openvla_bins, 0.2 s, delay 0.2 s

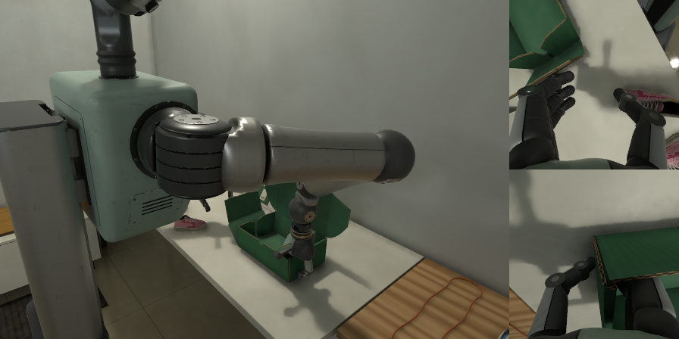R 131 312 1027, 1 88 48, -64 -36 68, 4, tips 0 -5 143, 23 17 146, 0 17 145, -23 17 146. L -134 130 1256, 23 97 -1, -97 23 -6, 60, tips 0 40 145, 23 -38 146, 0 -38 147, -23 -38 147. Base. Camera 702, 2 -93 -38

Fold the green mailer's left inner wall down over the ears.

128 128 128 128 128 128 0 128 128 128 128 128 128 128 128 128 128 128 128 141 128 113 134 140 127 122 128 128 128 128 128 128 128 128 128 128 128 128 128 128 128
